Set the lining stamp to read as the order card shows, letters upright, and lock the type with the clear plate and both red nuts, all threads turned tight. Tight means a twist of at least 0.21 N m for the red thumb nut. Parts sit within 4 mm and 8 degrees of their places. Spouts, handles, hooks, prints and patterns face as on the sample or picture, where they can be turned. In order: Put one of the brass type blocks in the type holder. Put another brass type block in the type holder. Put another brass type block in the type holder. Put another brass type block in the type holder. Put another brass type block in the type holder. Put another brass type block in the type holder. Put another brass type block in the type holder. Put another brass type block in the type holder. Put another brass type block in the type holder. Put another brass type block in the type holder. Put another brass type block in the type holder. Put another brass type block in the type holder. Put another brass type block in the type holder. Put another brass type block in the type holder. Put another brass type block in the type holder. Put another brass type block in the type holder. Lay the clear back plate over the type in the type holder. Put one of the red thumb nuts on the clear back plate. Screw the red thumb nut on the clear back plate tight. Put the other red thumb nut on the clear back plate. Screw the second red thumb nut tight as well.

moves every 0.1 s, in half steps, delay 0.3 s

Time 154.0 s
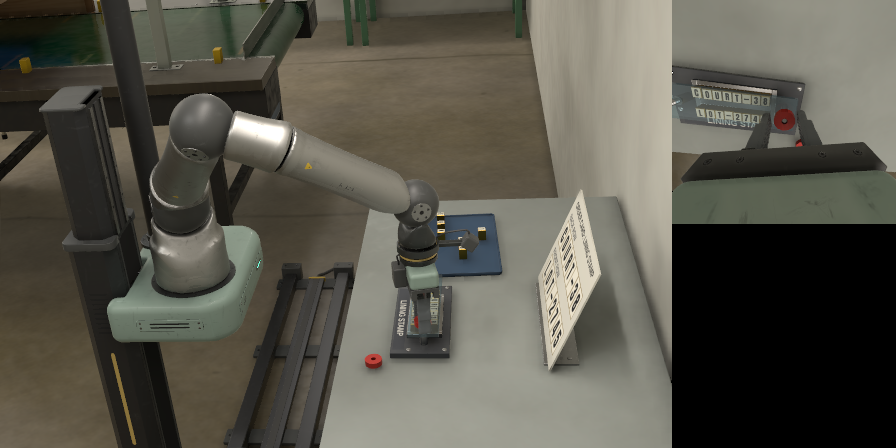C527 R518727596500600500509500400037e440625585

R500500500500398500500
R500500500500396500500e491536473
R500500500500396500500
R500502500500396500500e494536476
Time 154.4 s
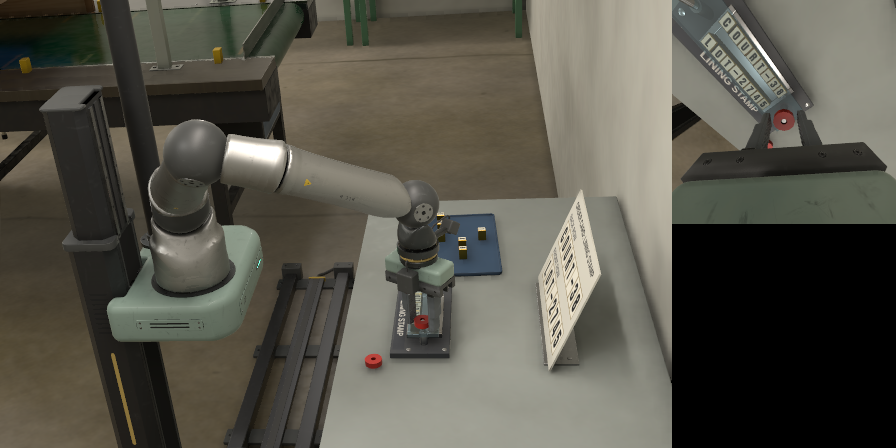C527 R519727596500600500584500446037e437633578

R500500500500396500500
R500500500500396500500e495534480
R500500500500396500500
R500502500500398500500e498534483
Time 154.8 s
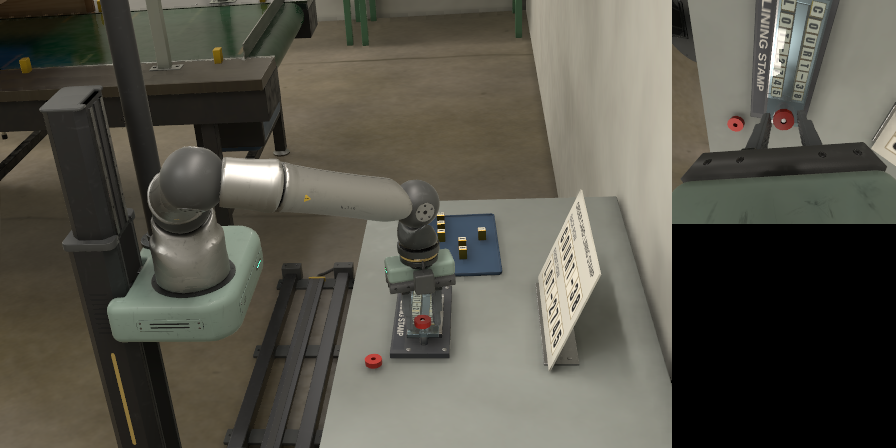C527 R519727596500600500597500523037e436641572

R500500500500398500500
R499500501500396500500e493548479
R500500500500404500500
R501502499500440500500
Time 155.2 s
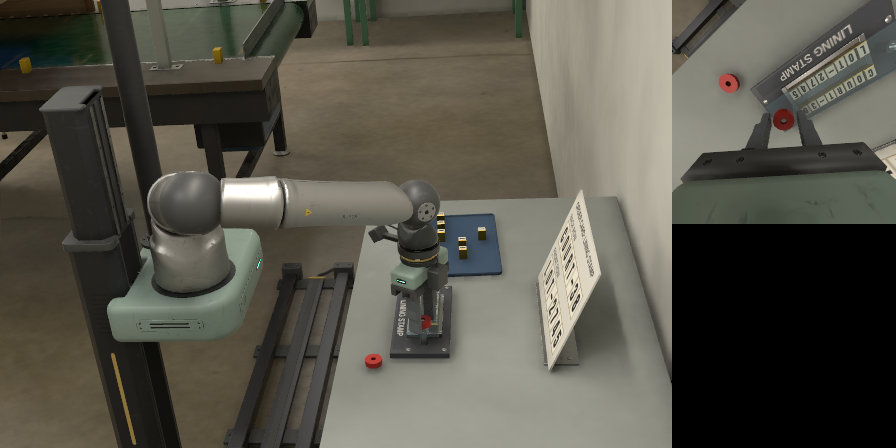C527 R519727596500600500559500581037e435648568

R501500501
hold
hold
R500500500500546500463e499494501
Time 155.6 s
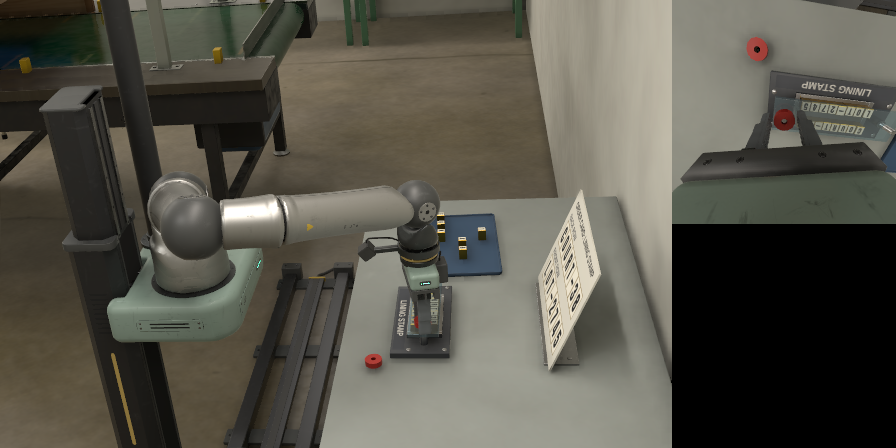C527 R519727596500600500488500599037e435655565

R500500500500592500500
R500500500500606500500e500470511
R500498500500608500500
R500498500500608500500e502468514
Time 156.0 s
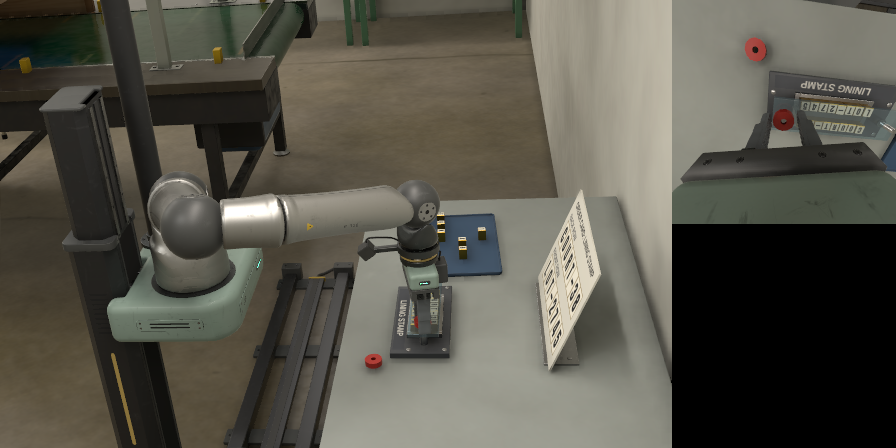C527 R518727596500600500502500600037e435655565

R500498500500608500500
R500498500500608500500e502466517
R500498500500608500500
R500498500500608500500e505466520
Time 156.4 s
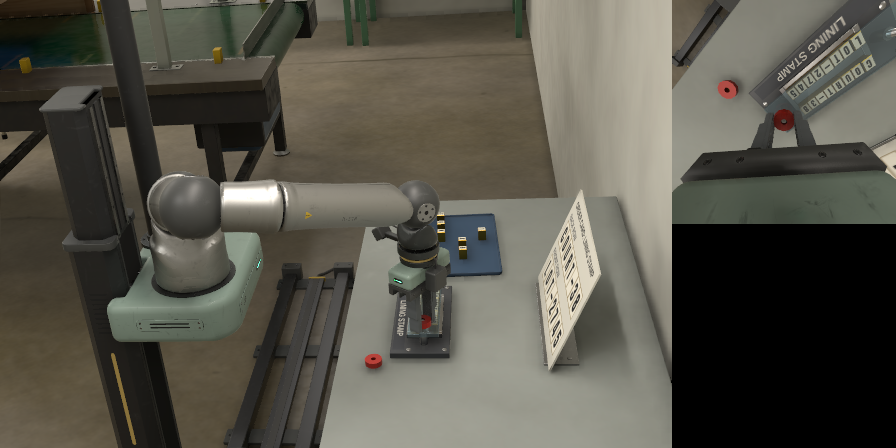C527 R518727596500600500575500567027e435648568

R500498500500608500500
R500498500500608500500e508464526
R500498500500608500500
R500498500500608500500e509464527
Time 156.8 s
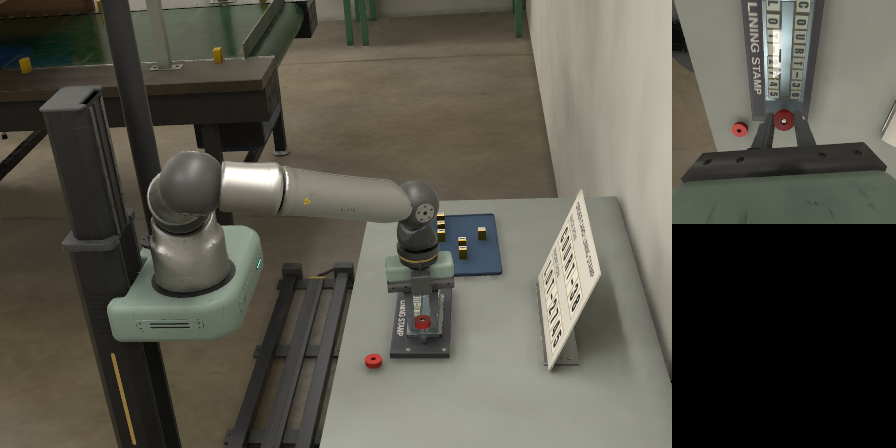C527 R518727596500600500599500489027e436640572

R500498500499608501500
R500498500500608500500e512466533
R500498500500608500500
R500498500500606500500e515466536
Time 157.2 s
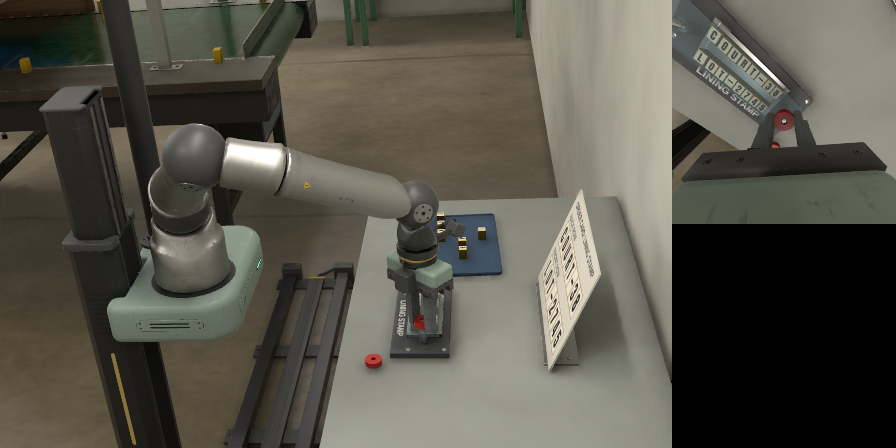C527 R519727596501600500559500419027e437632578

R500498500500606500500
R499498501501608501500e515472536
R499498501501608501500
R499498501500608500500e515474536
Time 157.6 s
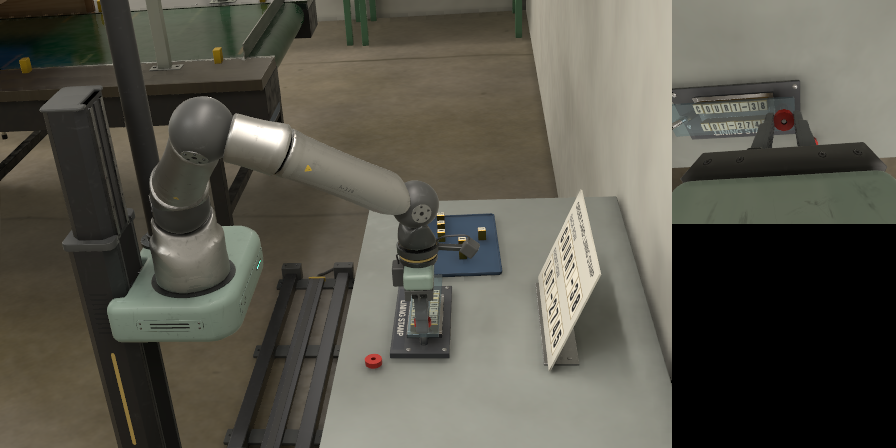C527 R519727596500600500480500402027e440624586

R499498501500608500500
R499498501500608500500
R499498501500606500500e513482534
R499498501500606500500
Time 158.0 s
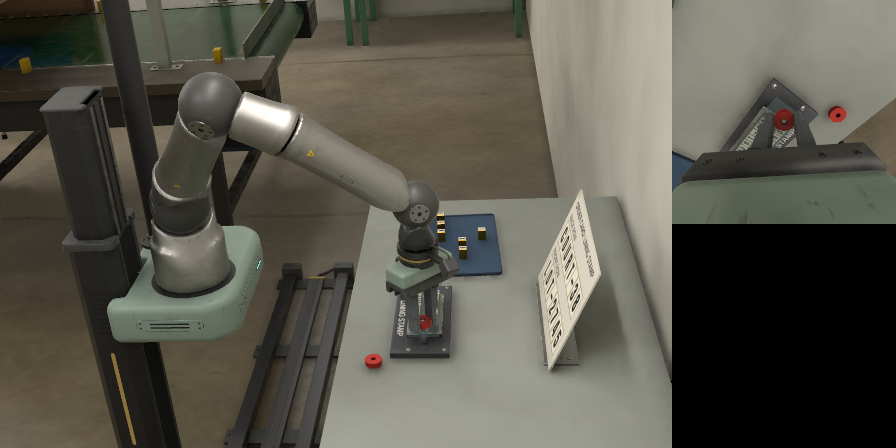C527 R519727596500600500420500441027e444618594

R499498501500608500500
R500498500500608500500e515486533
R500498500500608500500
R500498500500608500500
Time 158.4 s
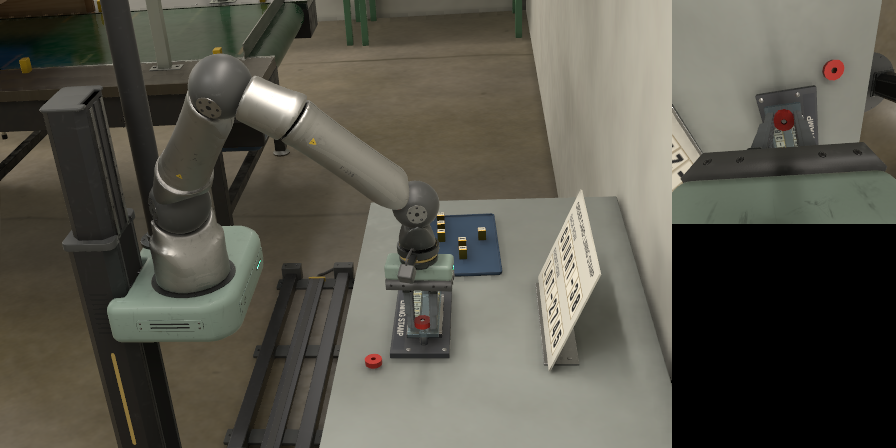C527 R518727596500600500404500529027e447613602

R500496500500600500500e512490527
R500496500500560500500
R500496500500520500500
hold
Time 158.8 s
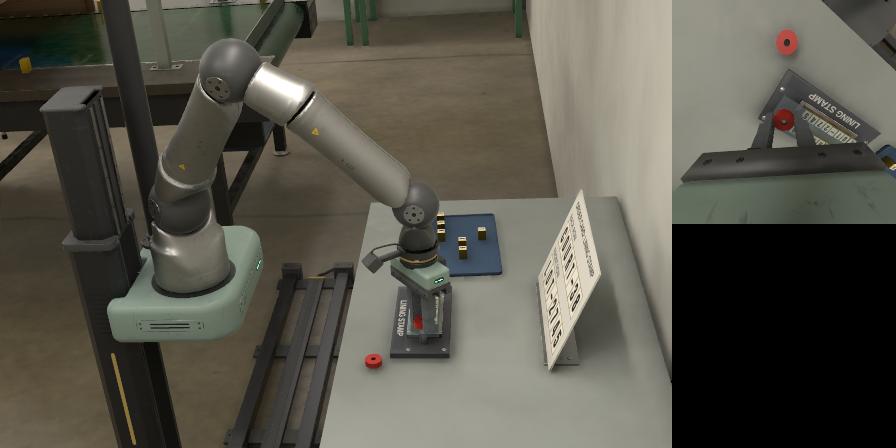C527 R518727596500600500449500586027e451610610

hold
hold
hold
R500494500
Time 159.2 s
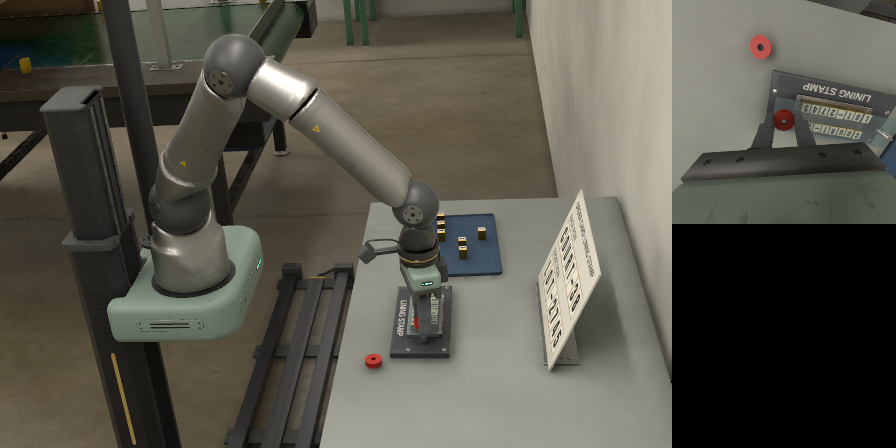C527 R518728596500600500484500599027e452610612

hold
R500492500
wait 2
R500494500500498500510
R500494500500488500500
R500496500500450500500
R499502501501412501500
R499502501501396501500e484512466
R499500501500394500500
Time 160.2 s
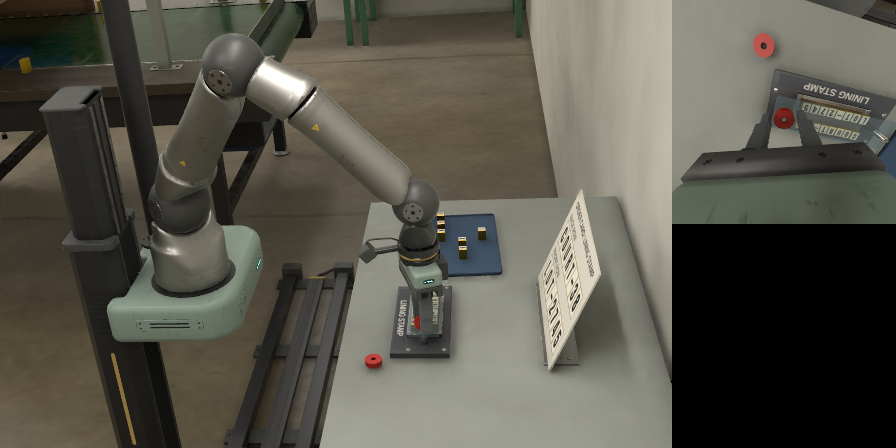C527 R519727596500600500480500598037e451610612

R497502500500394500500e483514464
R500502500500392500500
R500500500500394500500e484520463
R501500501500394500500
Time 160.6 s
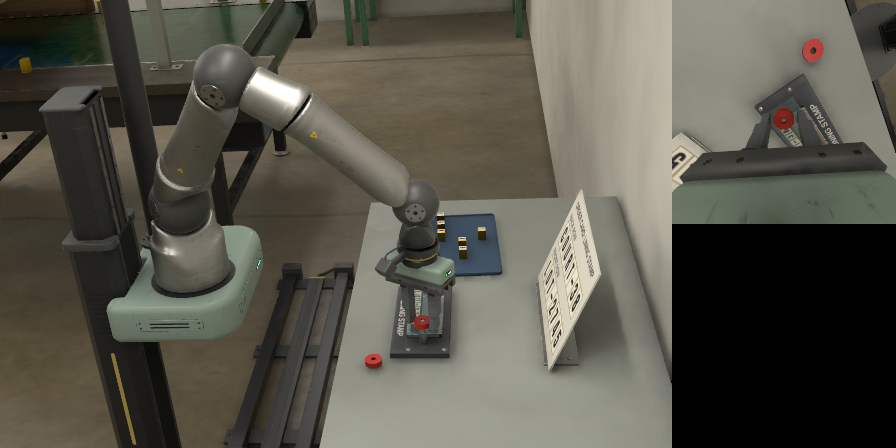C527 R518727596500600500419500559037e448612606

R499500499501394501500
R500500500501392501500e484524460
R500500500500392500500
R500500500500394500500e484528460
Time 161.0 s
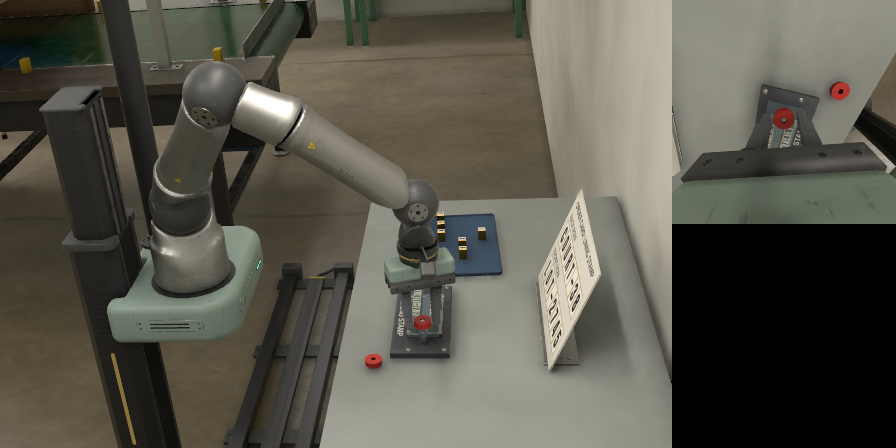C527 R518727596500600499402500480037e445616598

R500500500500394500500
R500502500500394500500e484532463
R501500501500394500500
R500500500500392500500
